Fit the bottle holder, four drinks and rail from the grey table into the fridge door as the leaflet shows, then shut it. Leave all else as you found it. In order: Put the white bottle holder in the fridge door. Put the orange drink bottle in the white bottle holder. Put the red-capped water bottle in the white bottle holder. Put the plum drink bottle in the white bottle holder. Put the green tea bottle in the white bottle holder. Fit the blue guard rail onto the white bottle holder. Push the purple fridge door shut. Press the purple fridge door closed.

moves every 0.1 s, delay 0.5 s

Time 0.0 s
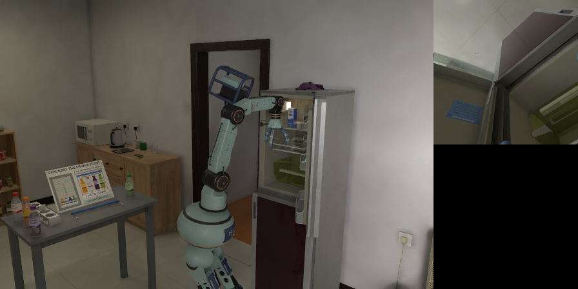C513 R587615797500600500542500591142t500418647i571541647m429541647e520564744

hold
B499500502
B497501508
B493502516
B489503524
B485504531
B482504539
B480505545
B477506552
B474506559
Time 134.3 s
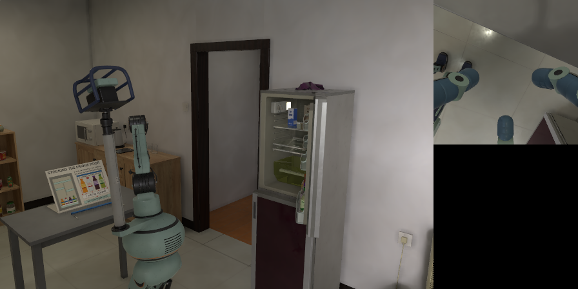C513 R367707837492600505576503565059t500462647i532518647m467518646e380583774

R438502501501485498500
R444503500501485496500
R454504499502487496500
R466505499502490497500
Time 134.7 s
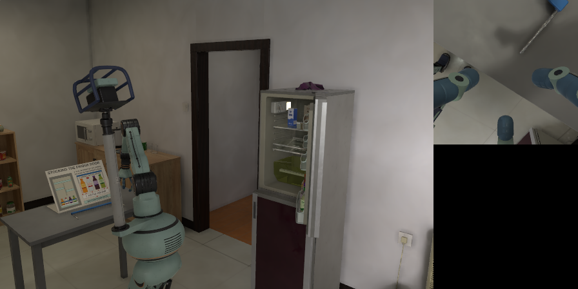C513 R335705839491600500559506580059t500462647i532518647m467518646e368589776

R478504500501493498500
R488502500
hold
hold
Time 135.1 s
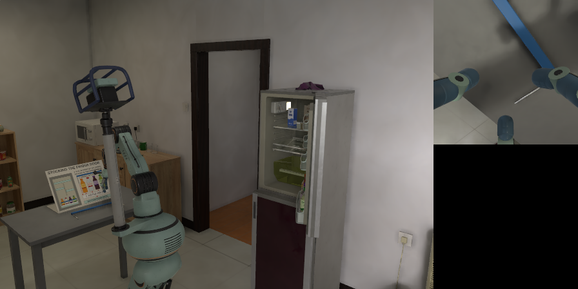C513 R308706839496600498540503592059t500462647i532518647m467518646e354600778

hold
R500511502
R499522504500499500500
R498532506
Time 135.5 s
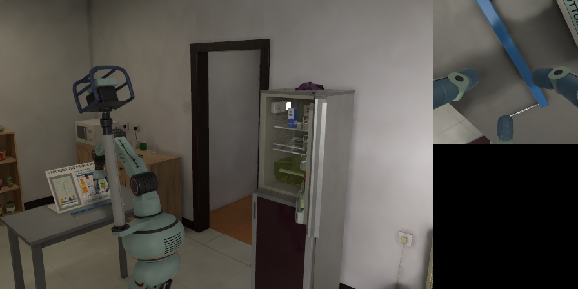C513 R297708838500600500530500596059t500462647i532518647m467518646e347607778

R498538507
R498537506
R499532504
R499526502501499500500
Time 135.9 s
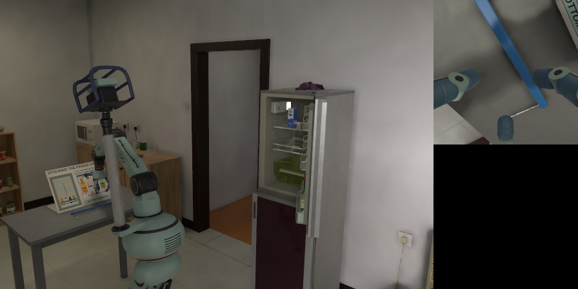C513 R297709839500600500530500596059t500462647i532518647m467518646e347607779

R500521500
R500512500
hold
hold
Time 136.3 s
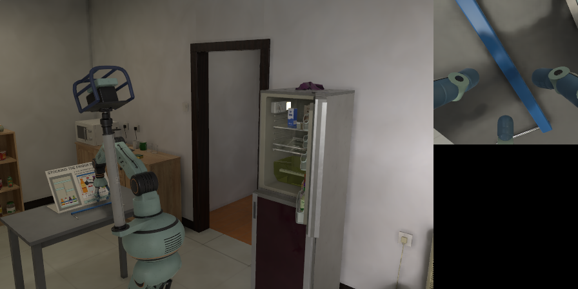C513 R296724841500600500529500596059t500462647i532518647m467518646e344618783

hold
hold
R499501499
R498503497499500500500
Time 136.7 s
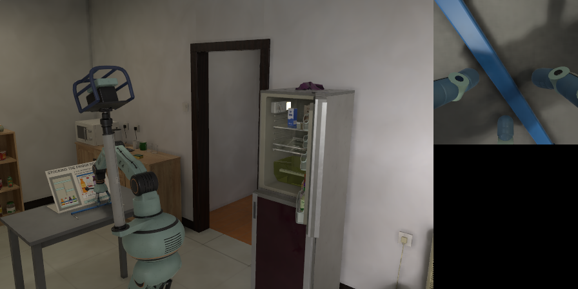C513 R296733842500600500528500596059t500462647i532518647m467518646e343624785

R497504497
R498505499
R500505500
R500505500
R500505500
R500500500
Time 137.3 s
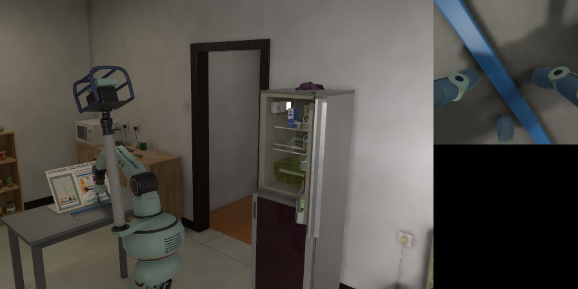C513 R296734841500600500528500596059t500462647i532518647m467518646e342624785

hold
hold
hold
hold
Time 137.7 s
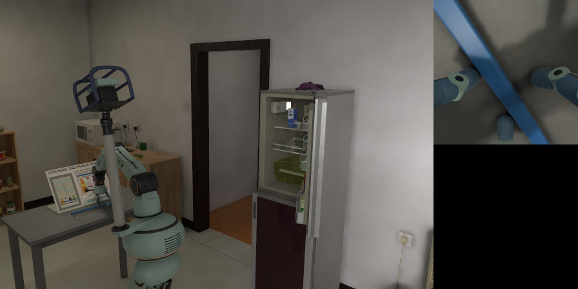C513 R295736841500600500528500596059t500462647i532518646m467518646e342625785

Ri500501500
R500500499
R500499499
R500498500
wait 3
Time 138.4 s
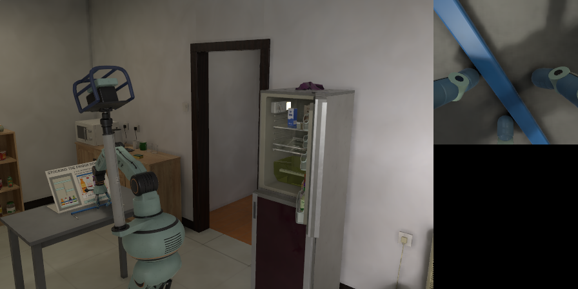C513 R295736841500600500528500596059t500462647i532518646m467518646e342625785

Ri495496502
Ri493495501
Ri492495500
Ri490494498
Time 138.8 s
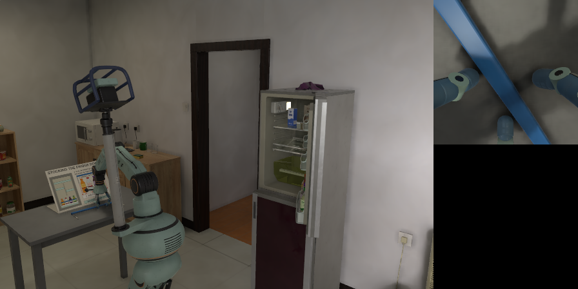C513 R295735841500600499528500596059t500462647i532519646m467518646e342625785

Ri490494498
Ri491495498
Ri491495498
Ri491495498
Ri491495497
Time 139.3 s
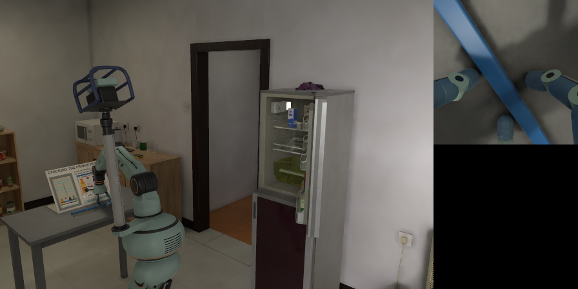C513 R295735841500600499528500596054t500462647i526515647m467518646e342625785

Ri491495497
Ri491495496
Ri490495496
R500499500
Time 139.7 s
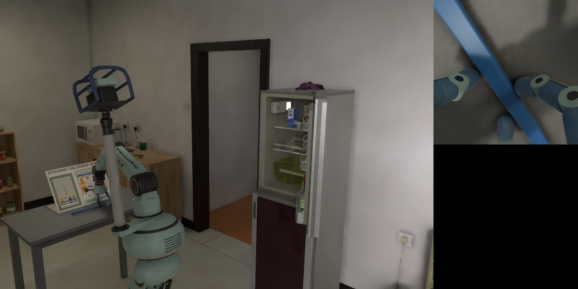C513 R295735841500600499528500596046t500462647i515509645m467518646e342625785

R500494500t500501500m502502500
R500488500m503502500
R500483500i493496496
R500480500
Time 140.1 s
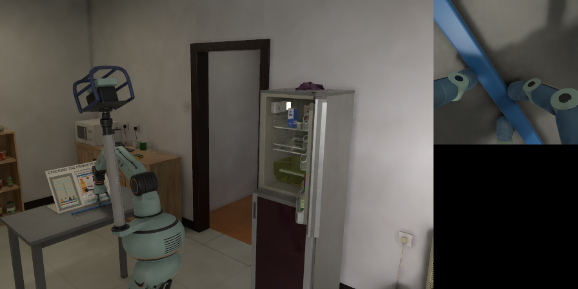C513 R295735841500600499528500596042t500462647i509505644m466518646e342625785

R500483499
R500487500
R500494500
R500498500
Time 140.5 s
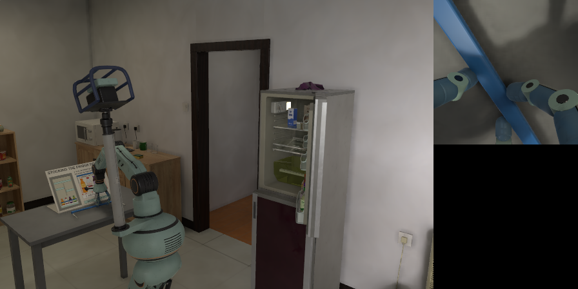C513 R295732841500600500528500596042t500461647i508505644m465517647e342623785

hold
hold
R508499499499497499500
R516499498497493497500
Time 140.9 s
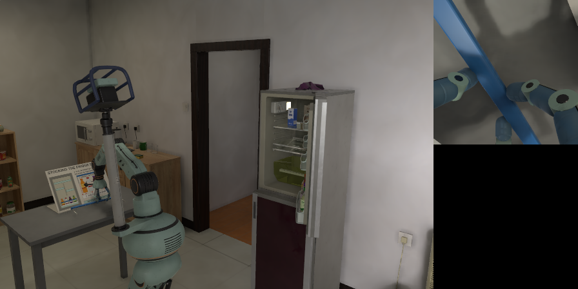C513 R295726841500600500528500596042t500461647i508505644m465517647e343619783

R524498498496489496500
R531497498495486495500
R540495496492482494500
R545493495490480494500
R547491495490479494500
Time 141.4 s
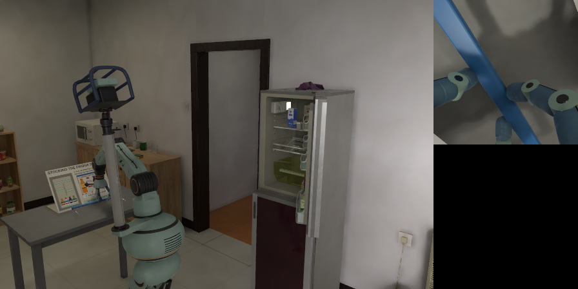C513 R296725841501600499526501597042t500461647i508505644m465517647e344618783

R549490494489478494500
R548489493488479495500
R548488494487479496500
R549487494487479496500
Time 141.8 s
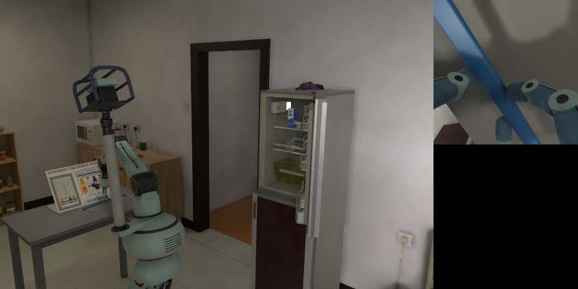C513 R313723839510599491502509600042t500461647i508505644m465517647e348615785

R550486494486479497500
R549486494486479497500
R548486494486479497500
R549485493485479497500
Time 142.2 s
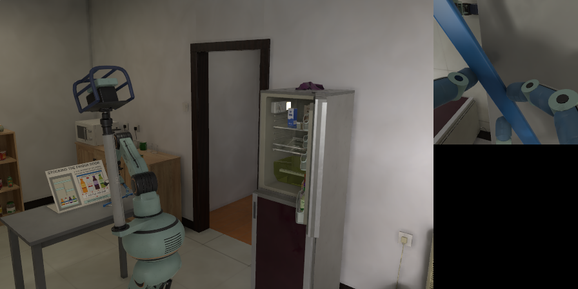C513 R334719836522595480471526592042t500461647i508505644m465517647e355610787

R548485494485480497500
R548485494485480497500
R549485493484480498500
R548484494484480498500
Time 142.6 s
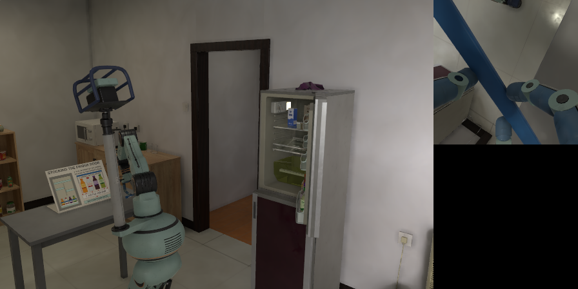C513 R356713834534589471446544572042t500461647i508505644m465517647e362606788

R546484494484481498500
R546484494483481498500
R547484495482481497500
R547483495482482497500
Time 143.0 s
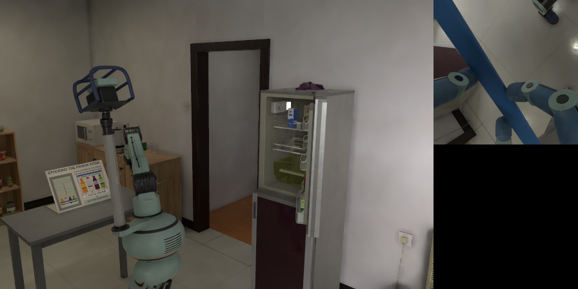C513 R375707831545582465432557545042t500462647i508505644m465517647e369602789

R545483495483483498500
R545483496482482498500
R545483496481482498500
R544483496481484498500
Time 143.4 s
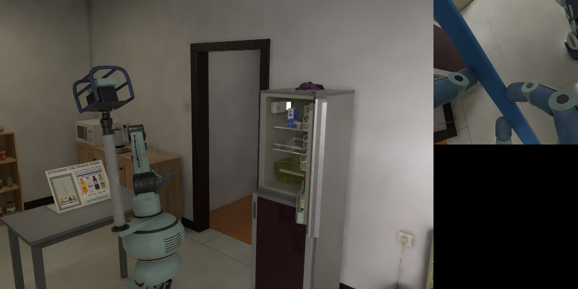C513 R396700829557572461425565509042t500462647i508505644m465517647e375599788

R545482496480484498500
R544482496480484497500
R543482497480484497500
R541482497480485497500
